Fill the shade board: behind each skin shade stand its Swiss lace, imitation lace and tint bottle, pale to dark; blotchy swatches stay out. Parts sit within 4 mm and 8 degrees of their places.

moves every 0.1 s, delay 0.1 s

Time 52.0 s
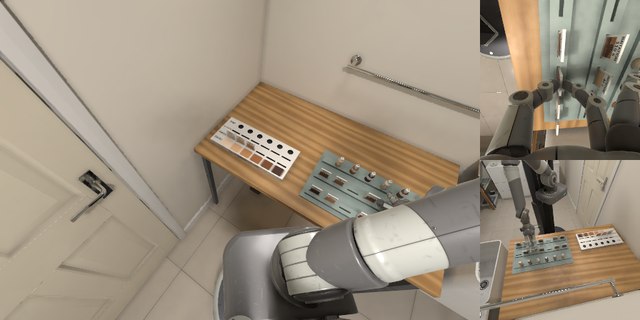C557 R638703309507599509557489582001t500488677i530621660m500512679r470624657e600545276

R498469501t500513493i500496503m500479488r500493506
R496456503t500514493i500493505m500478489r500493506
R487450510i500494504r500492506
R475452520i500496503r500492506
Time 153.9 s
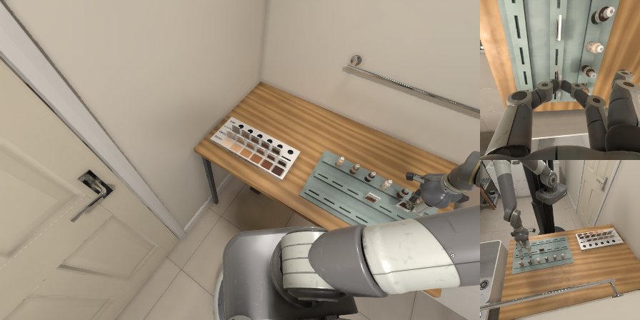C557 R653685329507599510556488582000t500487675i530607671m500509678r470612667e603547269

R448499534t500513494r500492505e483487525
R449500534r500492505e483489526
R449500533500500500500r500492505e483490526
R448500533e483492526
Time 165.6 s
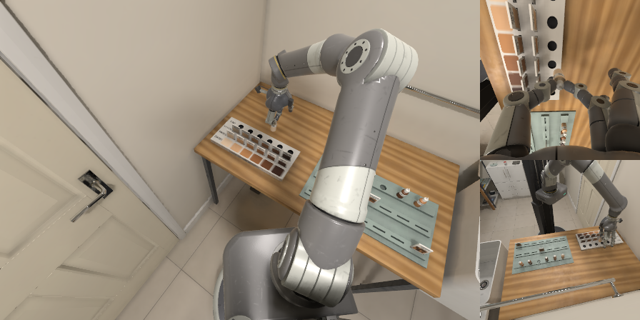C557 R533682427505600505557493582010t500482675i530596676m500516677r470595676e557562342

R445513531e466530526
R446516530e464533524
R452520527502500500500e466535522
R461523522
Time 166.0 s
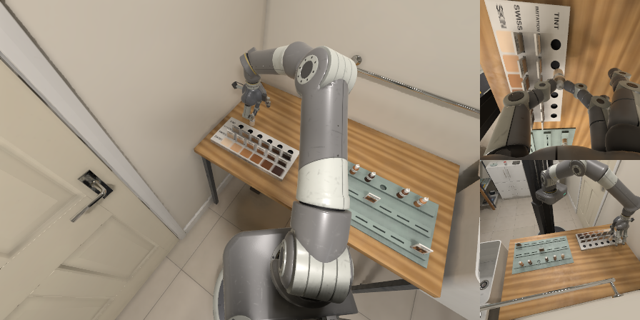C557 R510689440505600506557493582010t500482675i530596676m500516677r470595676e542577353

R473523515
R486520508
R497514503
hold
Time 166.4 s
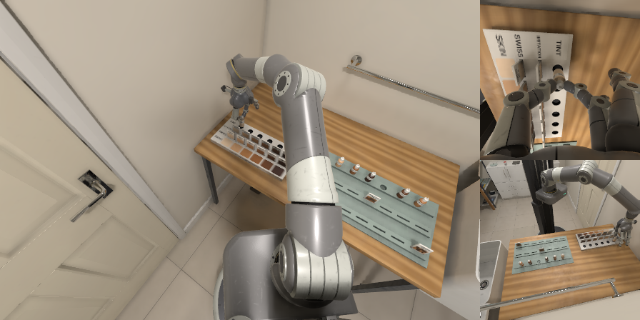C557 R502697444505600506557492582010t500482675i530596676m500516677r470595676e535587357

hold
R500499500
hold
hold
hold
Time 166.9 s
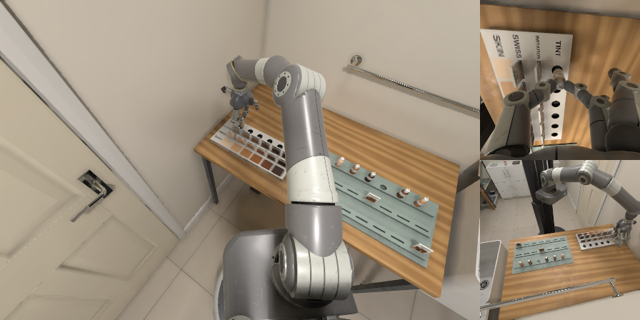C557 R502697444505600507557491582010t500482675i530596676m500516677r470595676e535587357

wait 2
R498501501
R495503501
R496503500
R499503499
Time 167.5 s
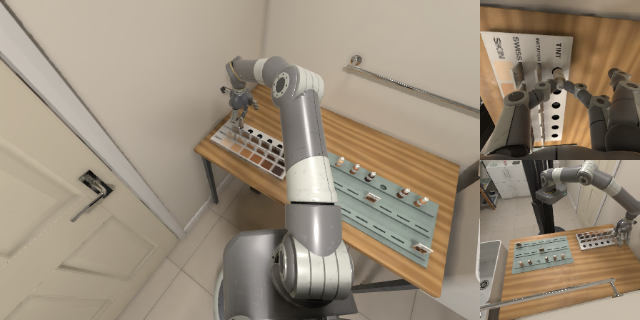C557 R501698444505600507557492582010t500482675i530596676m500516677r470595676e534588358

R501505500
R500509500
R499510500
R500508500
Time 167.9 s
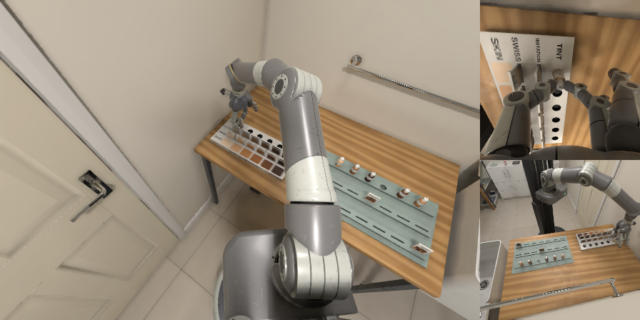C557 R501702444505600507557492582010t500482675i530596676m500516677r470595676e534590358

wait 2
R500502500
hold
Rt500510496m500484494
Rt500503499m500494498
Rt500499500m500501500
Rt500498500m500502500
Rt500497500m500503500
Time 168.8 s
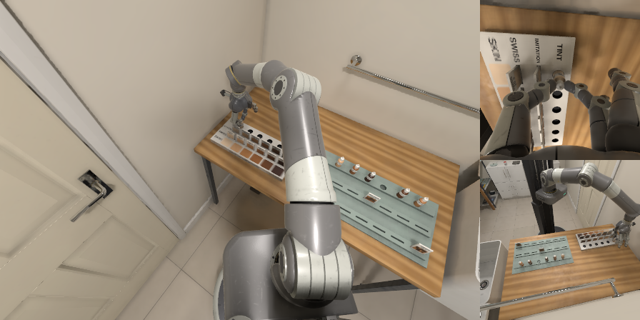C557 R501703444505600507557491582013t500481675i530596676m500518678r470595676e534590359

Rt500497500
Rt500497500m500502500
hold
R500498500i500512493r500512493
R500489500t500499500i500517490m500501500r500517491
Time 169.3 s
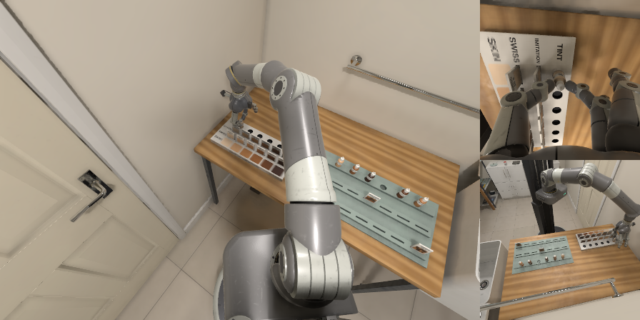C557 R501703444505600507557491582019t500478676i530596676m500520678r470595676e534590358

R501478500t500499500i500517490m500501500r500521487
R505464498i500516489r500516489
R511457494i500513490r500510492e512471489
R528464486r500509493e525467486
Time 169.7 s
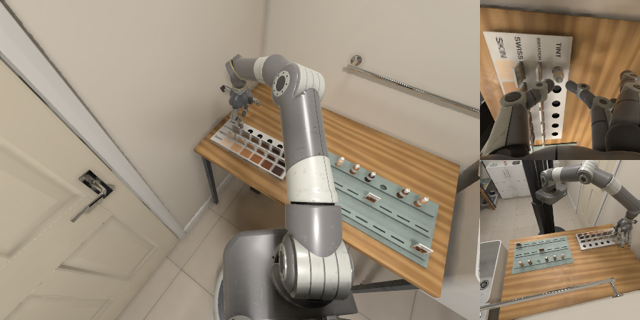C557 R502691444505600507557491582021t500477676i530617664m500521678r470617663e537580355

R545479478499500500500i500506495r500506495
R553490474
R554497472
R554500472r500501499
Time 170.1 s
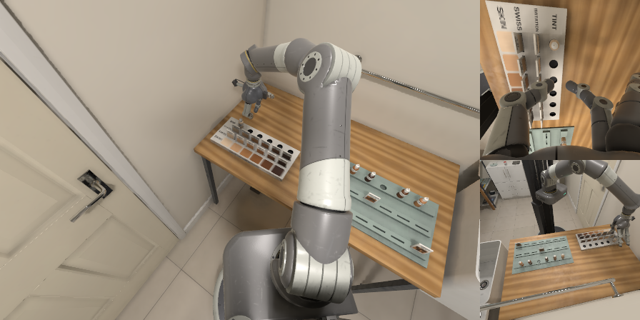C557 R521683434505600508557491582021t500477676i530625657m500521678r470624658e551566346

R554500472e534482479
R555500472
R554500472
R553500473
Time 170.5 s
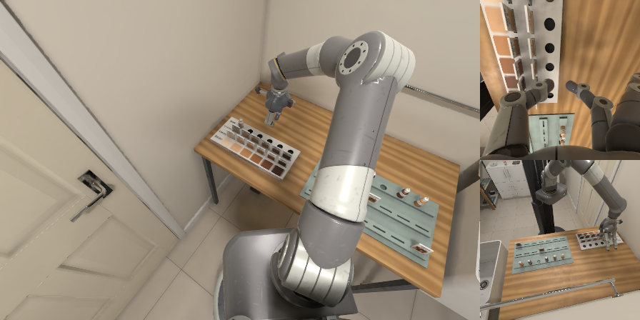C557 R545683422505600507557491582021t500477676i530625657m500521678r470625657e565558336

R554500473
R554500473e527491477
R554500472e527493476
R554499473499500500500e524493477
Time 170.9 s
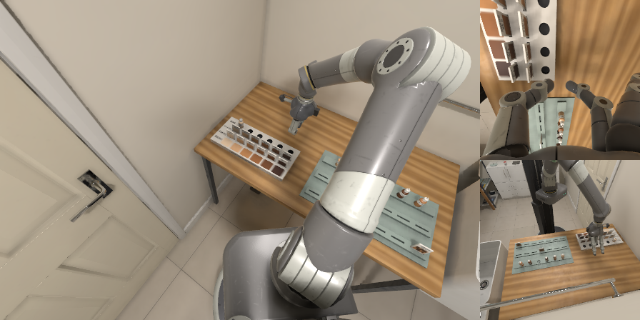C557 R569683409505600507557491582021t500477676i530625657m500521678r470625657e577553325

R554500473e523495477
R553503473e523497478
R554505472e522500479
R552509473e522503481
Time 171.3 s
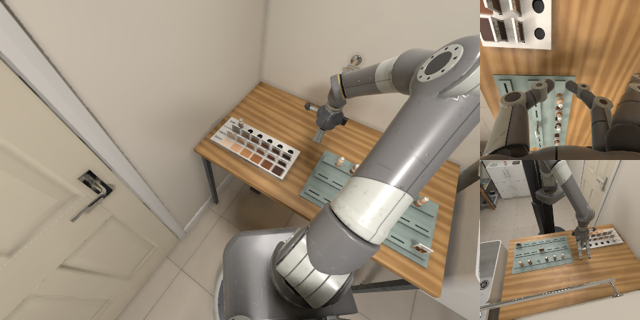C557 R593684397505600507557492582021t500477676i530625657m500521678r470625657e587552315

R549513475e522507484
R542517479
R532519484
R518518490
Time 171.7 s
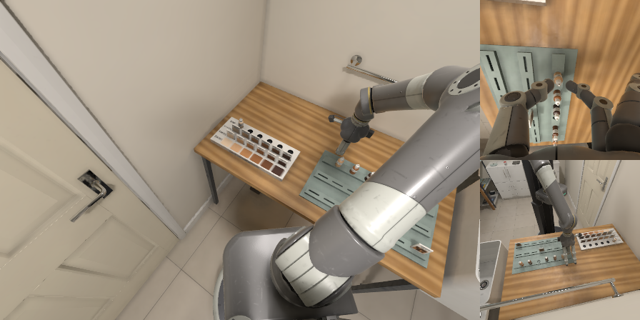C557 R613690387504600506557492582021t500477676i530625657m500521678r470625657e596556310

R507515496
R502509499
hold
hold
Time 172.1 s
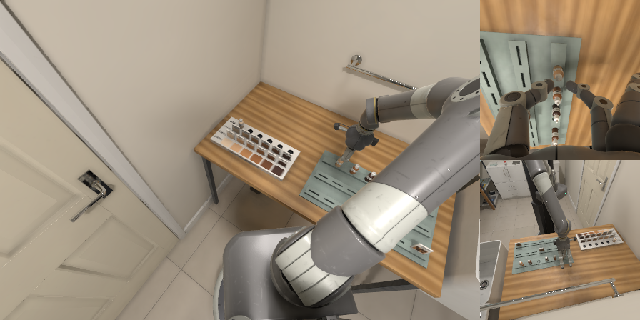C557 R617695385505600506557492582021t500477676i530625657m500521678r470625657e598558311

hold
hold
R499500500
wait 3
R500508500
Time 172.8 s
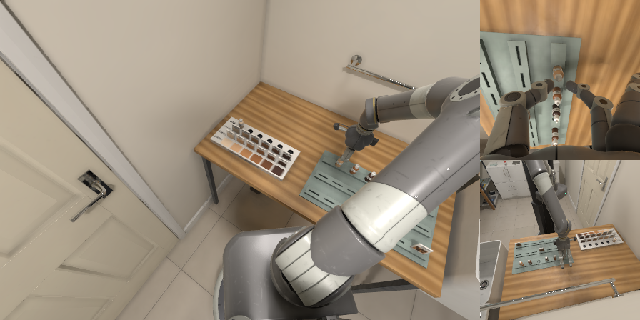C557 R616695385505600506557492582021t500477676i530625657m500521678r470625657e597558311

R500516500
R500519500
R500516500
R499510500
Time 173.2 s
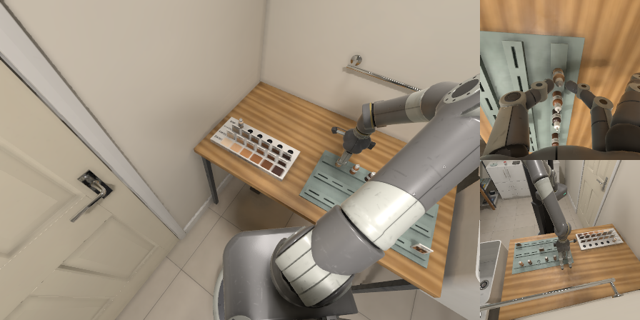C557 R616702385505600506557492582021t500477676i530625657m500521678r470625657e599562314

hold
hold
hold
Rt500504500m500495500
hold
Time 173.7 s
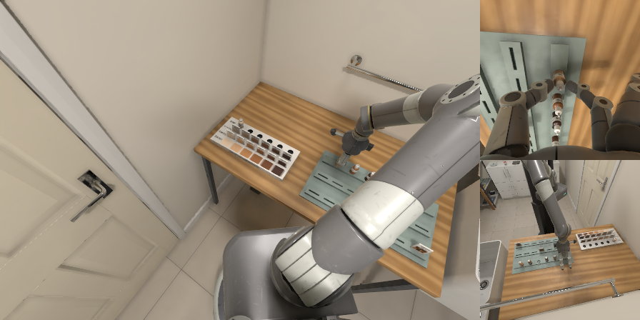C557 R616703385505600506557492582020t500477676i530625657m500521678r470625657e599562314

Rt500504500
Rt500504500m500495500
Rt500501500m500499500
Rt500505498i500498501m500491496r500497503
Rt500510496i500494505m500483493r500493506
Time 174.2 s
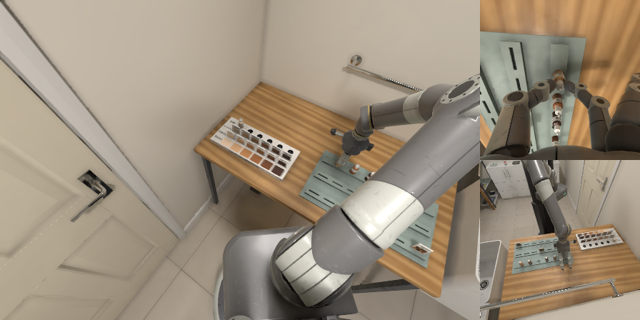C557 R616703385505600506557492582013t500481676i530624658m500517678r470624657e599562314

Rt500513494i500492506m500478490r500493506
R500495500i500492506m500480491r500492506
R500487500t500514495i500492506m500480491r500492506
R492482504t500513495i500492505r500492506e496491495
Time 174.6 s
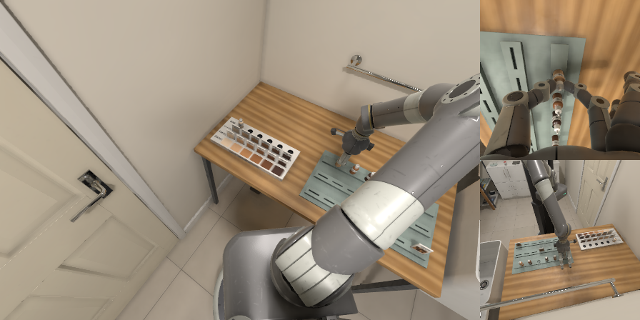C557 R616701385505600507557492582010t500482675i530615665m500515677r470615665e598561313

R477483511i500492505r500492505
R462488518i500492505r500492505
R451493524i500492505r500492505
R446497526i500492505r500492505
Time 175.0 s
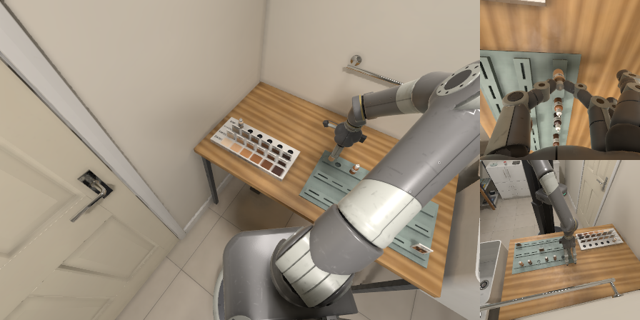C557 R601695392505600506557492582010t500482675i530606670m500515677r470606671e591557318

R445498527i500492504r500493504
R445499527i500491504r500496502e477503523
R445500527e478505522
R446500526r500498501e476506522
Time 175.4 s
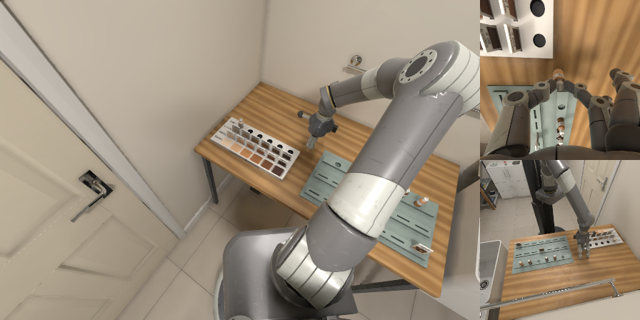C557 R577695404505600506557492582010t500482675i530596675m500515677r470599675e580558328

R446500526
R446500526
R445500527
R445501526501499500500
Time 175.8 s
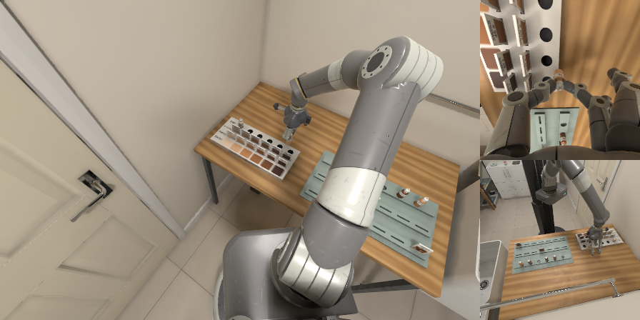C557 R553695416505600506557492582010t500482675i530595676m500515677r470598675e567562339

R446501526
R447501526e473518520
R447501526
R451501524
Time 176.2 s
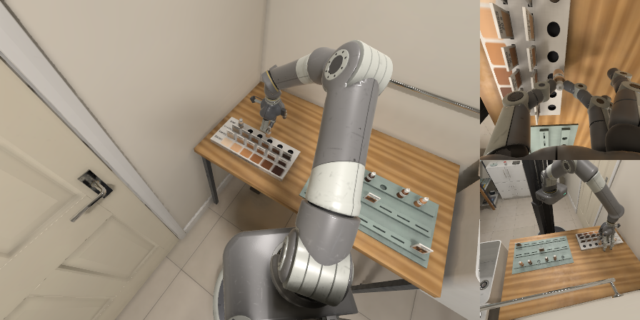C557 R529695428505600506556492582010t500482675i530595676m500515677r470598675e554570348

R458501520
R469503515
R481504510
R491504505
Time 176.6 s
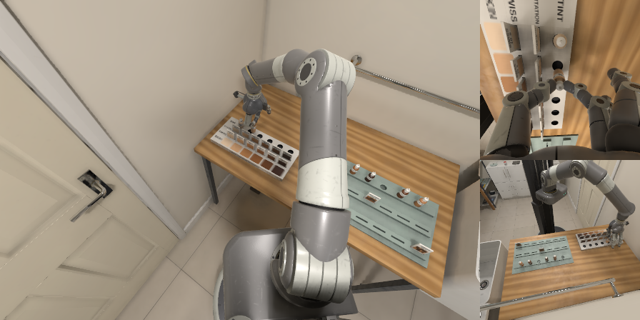C557 R515697435505600506556492582010t500482675i530595676m500515677r470598675e544576353

R497502501
hold
hold
R498501501
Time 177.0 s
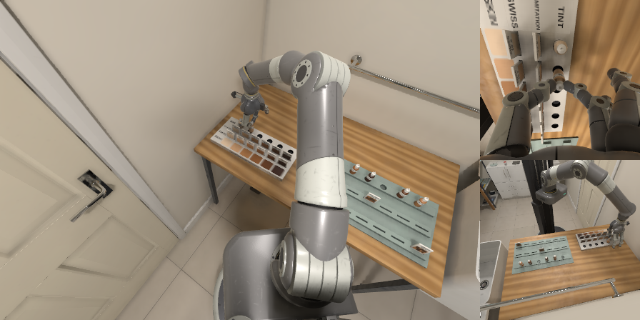C557 R514697435505600507556492582010t500482675i530595676m500515677r470598675e544577353

R496502502
R497503501
R499503501
R500505500
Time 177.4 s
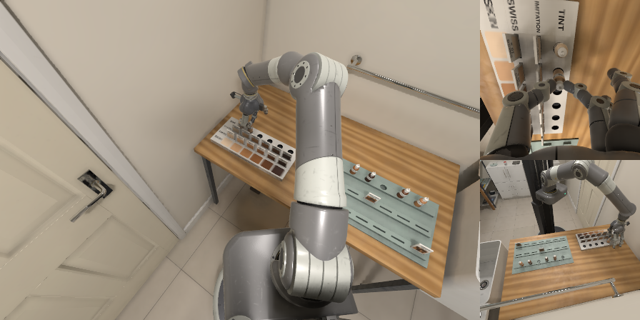C557 R513699436505600507556492582010t500482675i530595676m500515677r470598675e543578354

R500508500
R500509500
R500508500
R501505500
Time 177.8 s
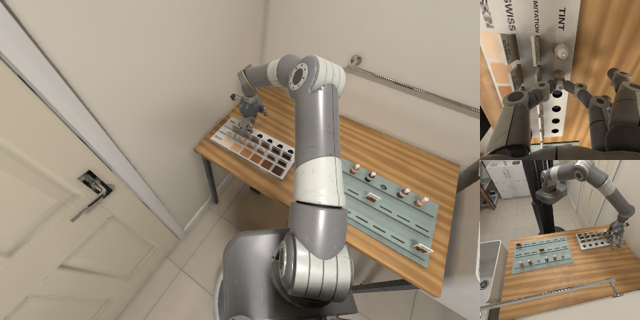C557 R513702436505600507556492582010t500482675i530595676m500515677r470598675e543580355

hold
R500501499
hold
Rt500510496m500484494
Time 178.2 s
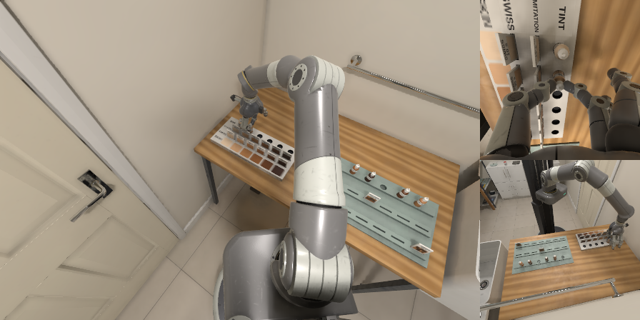C557 R513702436505600507556492582010t500482675i530595676m500515677r470598675e543580355

Rt500503499m500495498
Rt500499500m500501500
Rt500498500m500502500
Rt500496500m500503500
hold
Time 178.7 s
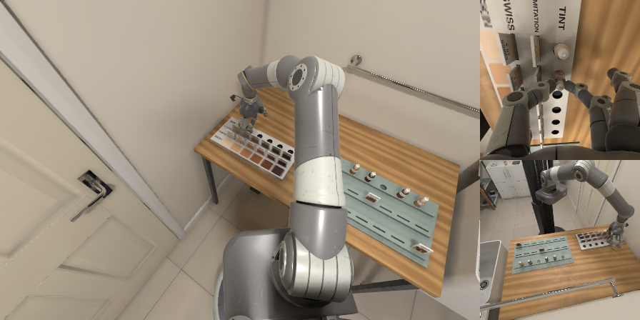C557 R513703436505600507556492582014t500480675i530595676m500518678r470598675e543580355

Rt500497500i500502499m500502500r500502499
Rt500499500i500509496r500508496
R500498500t500499500i500516492m500502500r500515491
R500489500i500517490r500515490
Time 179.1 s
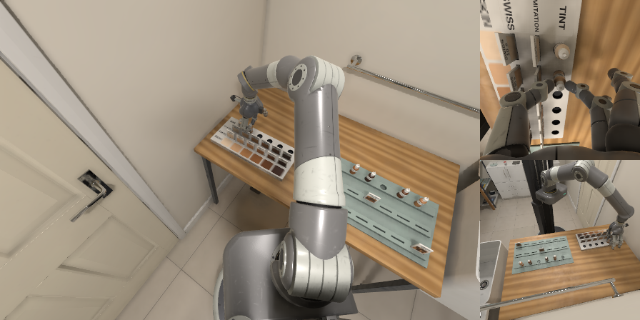C557 R513703436505600507556492582019t500477675i530599674m500520678r470602673e543580355

R501477500i500516489r500513491
R504462498i500514490r500513490e508479490
R510453495i500512491r500510492
R526459485i500507495r500507494
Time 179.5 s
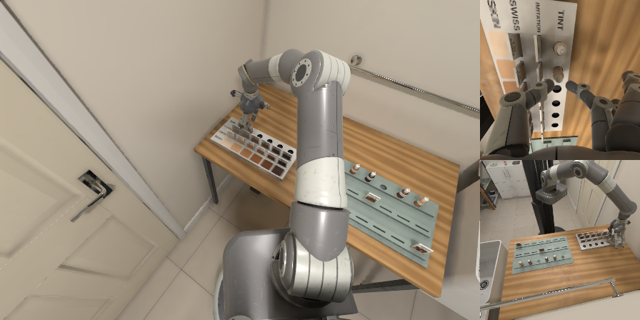C557 R514690435505600507556491582021t500477675i530619661m500521678r470619662e546571350

R541473476i500503497
R551487471i500501499r500502498
R554496469
R554500469499501500500i500504496e532483476
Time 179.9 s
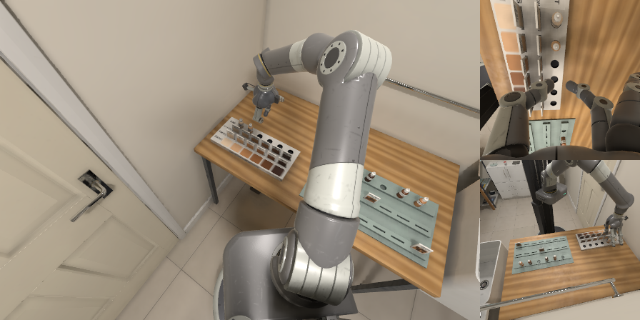C557 R532680425505600508556491582021t500477675i530621660m500521678r470624657e557557339

R554501469
R555501469
R554500469
R553499469
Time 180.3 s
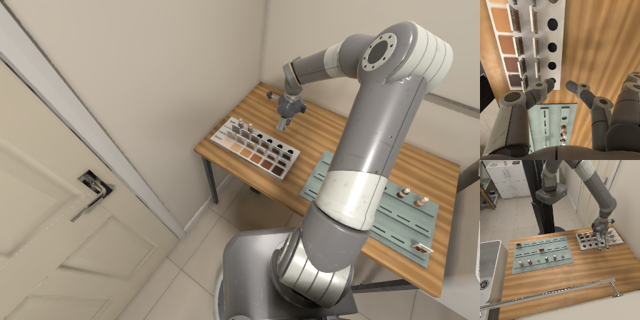C557 R557680411505600508557491582021t500477675i530621660m500521678r470624657e570550327

R553500469
R554500469e525493474
R554500469
R554500469
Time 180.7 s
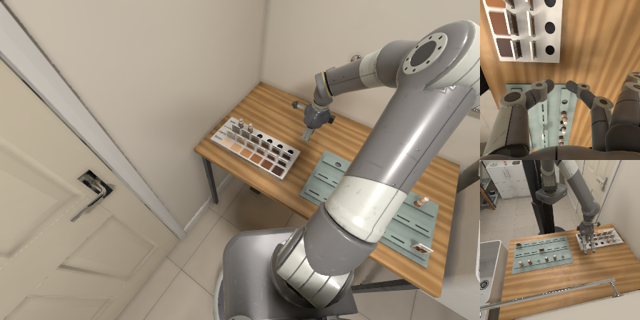C557 R580680397505600507557491582021t500477675i530622660m500521678r470625657e580547315

R554500469
R554500469
R554500470
R553500470e522503476
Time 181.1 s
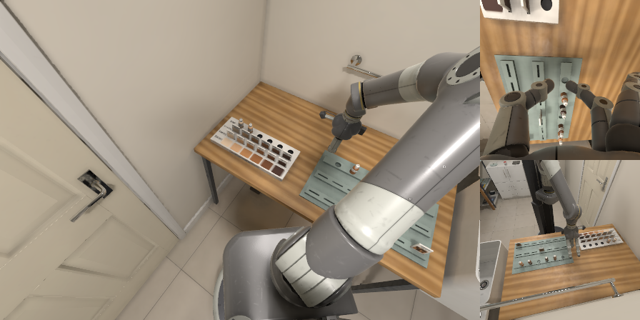C557 R604680383505600507557491582021t500477675i530622660m500521678r470625657e588545304

R553500469
R554501469
R554501470
R554502469
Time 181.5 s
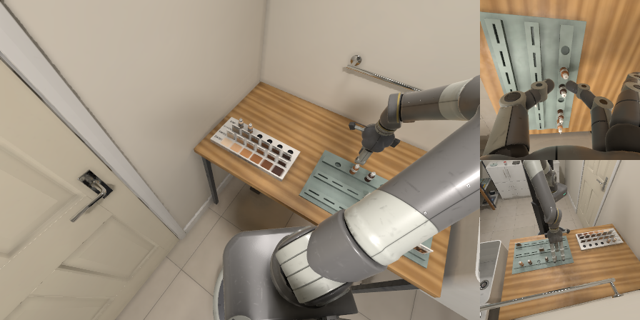C557 R628681370505600507557491582021t500477675i530622660m500521678r470625657e597548294

R554502468e521512479
R553504469
R554505469
R553507470
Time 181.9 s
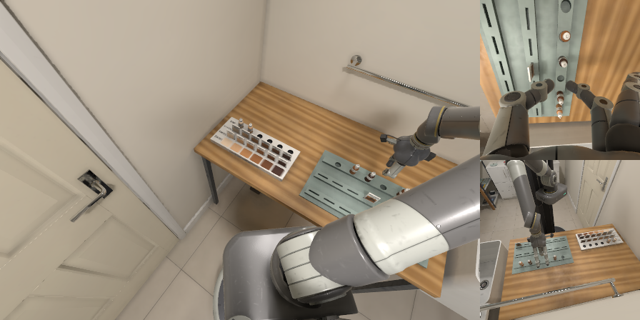C557 R652682356504600507557492582021t500477675i530622660m500521678r470625657e606553285

R553509470
R552511470
R550513471e522527486
R543516475
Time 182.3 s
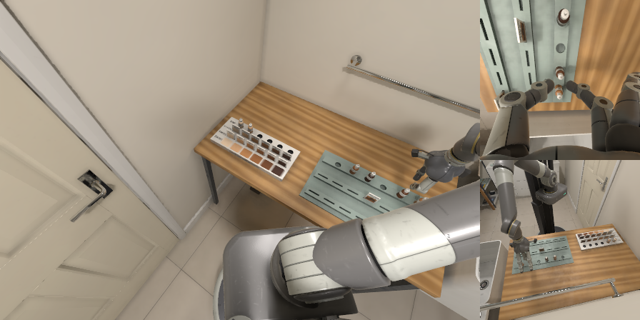C557 R675686342504600507557492582021t500477675i530622660m500521678r470625657e615564278

R533518481
R520517489
R509515495
R503509499
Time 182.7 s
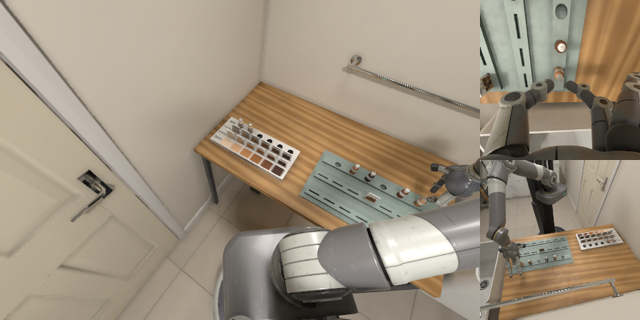C557 R688694335504600507557492582021t500477675i530622660m500521678r470625657e621572277

hold
hold
R499499500
hold
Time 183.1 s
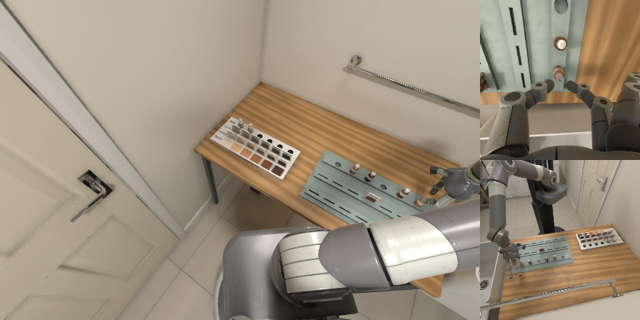C557 R688695335505600507557491582021t500477675i530622660m500521678r470625657e621572277

hold
R500507501
R500515502499500501500
R500519501
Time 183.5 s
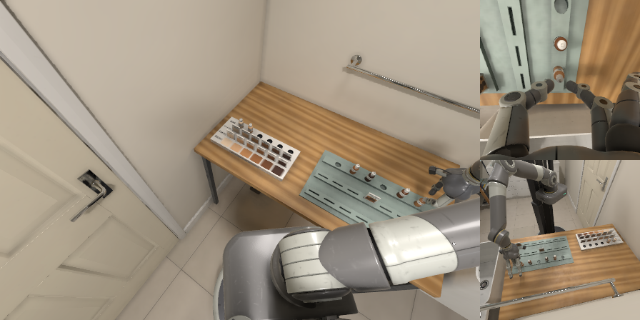C557 R688698335504600506557492582021t500477675i530622660m500521678r470625657e622575278

R500517500500500500500
R499509500
R499503500
hold
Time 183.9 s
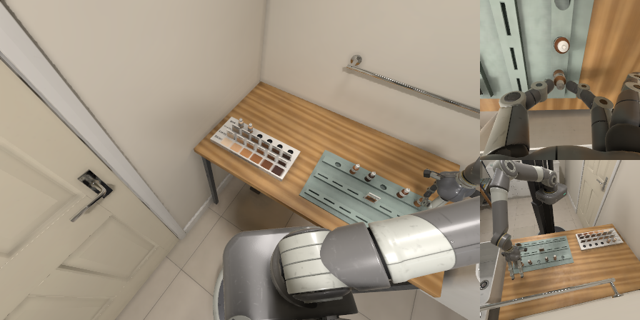C557 R688703335504600506557492582021t500477675i530622660m500521678r470625657e623577279

hold
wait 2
Rt500504500i500503497m500495500
hold
hold
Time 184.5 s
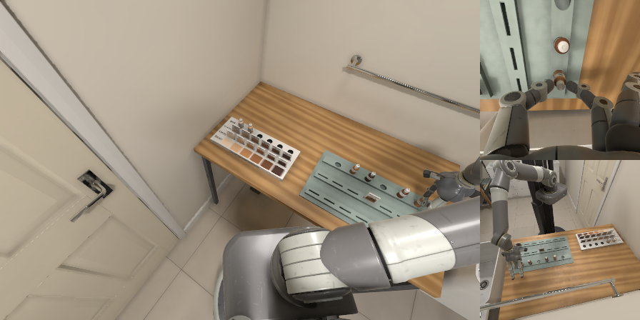C557 R688703335504600506557492582018t500478675i530621660m500519678r470625657e623577279

Rt500504501m500495500
Rt500499500m500499499
Rt500504498i500502498m500491496r500497503
R500500500t500509496i500499501m500483493r500493506
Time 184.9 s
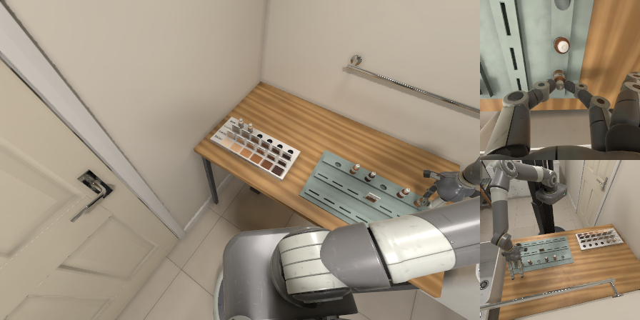C557 R688703335504600506557492582013t500480676i530620661m500516678r470624657e623577279

Rt500514494i500495504m500479491r500493506
R500495500t500513495i500493506m500481492r500492506
R500486500t500514495i500492506m500481492r500492506
R497473502t500513495i500493505r500492506
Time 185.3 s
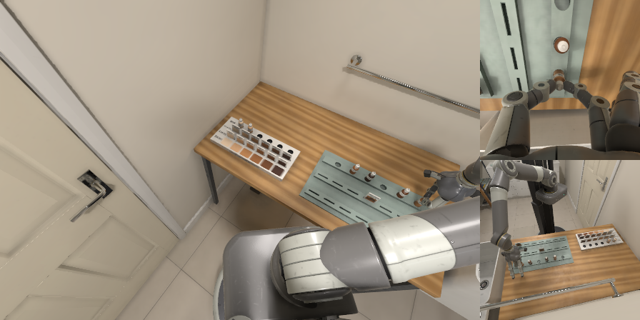C557 R688700335504600506557492582010t500481675i530613666m500515677r470615665e622576278

R493460504r500492505e488475494
R484454509i500499501r500492505e484470496
R471457516r500492505e479466501
R458468524i500501499r500492505e477468507
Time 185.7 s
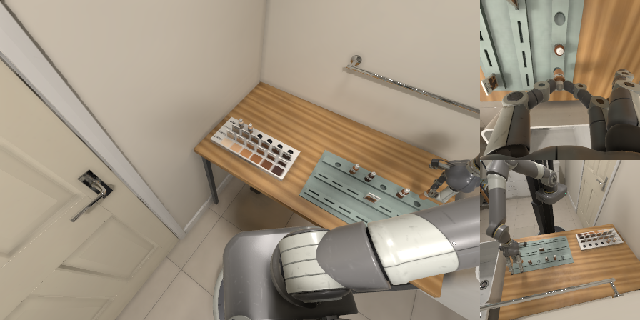C557 R681682340505600507557492582010t500482675i530608671m500515677r470606671e615563277

R450485529r500492504e479475511
R446497531
R446500531i500497502
R445500530i500496502r500496502
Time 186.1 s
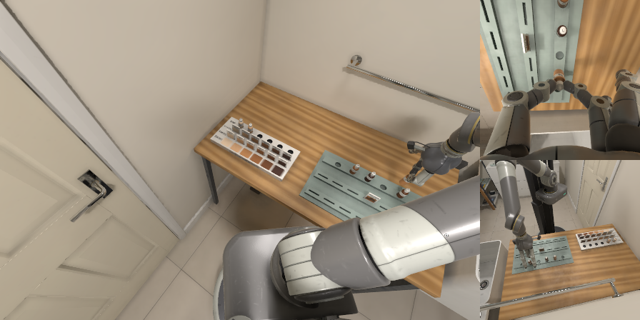C557 R658679353505600506557492582010t500482675i530607671m500515677r470598675e606553284

R445499530
R446499531e483489518
R446500531i500497502e484492518
R446500530i500496502e483493520
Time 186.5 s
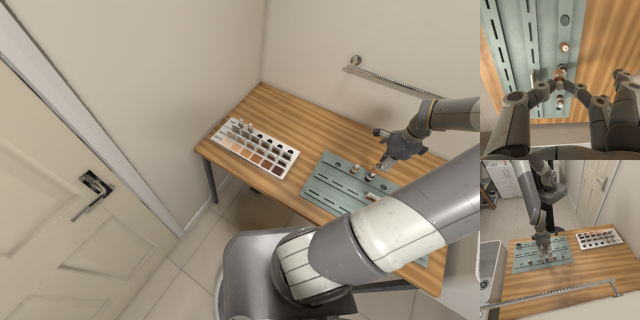C557 R634679366505600506557492582010t500482675i530603673m500515677r470595677e598547292

R445499531e482494521
R445500531e482495522
R446500531i500498501e482497523
R445500531e481498523
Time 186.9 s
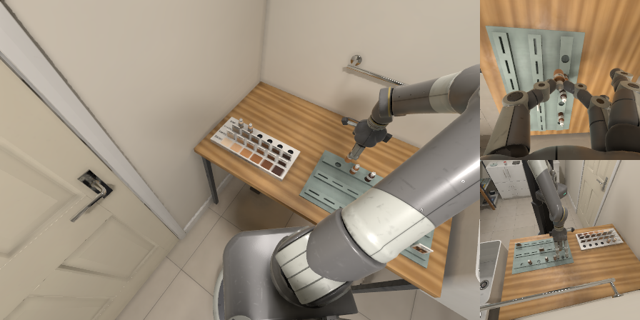C557 R610679380505600506557492582010t500482675i530599675m500515677r470595677e589545302

R445500530e481500523
R446500530e481501524
R447500531e481503525
R446501531e481505526
